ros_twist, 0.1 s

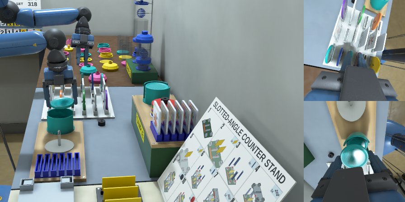R 418 -219 107, 7 3 -100, -100 -1 -7, 84. L 497 158 141, -5 -54 -84, -99 -9 11, 22. Base. Camera 463 -1539 630, 19 91 -37, 98 -19 5

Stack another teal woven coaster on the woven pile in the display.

right_twist: {linear: {x: -0.009, y: -0.013, z: -0.061}, angular: {x: -0.02, y: 0.10, z: -0.18}}
right_gripper: {position: 0.074}
left_twist: {linear: {x: -0.009, y: 0.110, z: -0.074}, angular: {x: 0.06, y: -0.24, z: -0.20}}
left_gripper: {position: 0.022}
cmd_vel: {linear: {x: 0.000, y: 0.000}, angular: {z: 0.00}}
